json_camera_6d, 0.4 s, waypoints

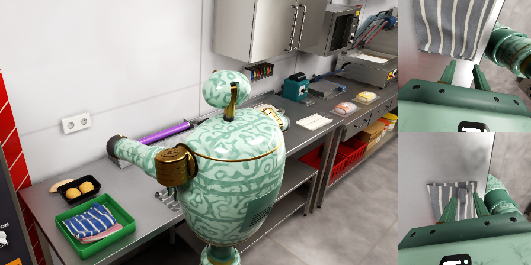R 111 188 1777, -4 87 48, 82 31 -49, 38. L -123 300 1576, -3 87 49, 68 38 -63, 40. Base. Camera 1105, 3 -88 -48
{"right": {"position": [0.111, 0.188, 1.777], "rotation": [0.572, -0.376, 0.729, 0.819, 0.307, -0.485], "gripper": 0.038}, "left": {"position": [-0.123, 0.300, 1.576], "rotation": [0.735, -0.311, 0.602, 0.677, 0.377, -0.632], "gripper": 0.040}, "base": [0.000, 0.000, 0.000]}

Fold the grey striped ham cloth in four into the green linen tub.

{"right": {"position": [0.106, 0.183, 1.772], "rotation": [0.544, -0.385, 0.746, 0.838, 0.293, -0.460], "gripper": 0.038}, "left": {"position": [-0.126, 0.296, 1.570], "rotation": [0.735, -0.309, 0.603, 0.677, 0.375, -0.633], "gripper": 0.040}, "base": [0.000, 0.000, 0.000]}
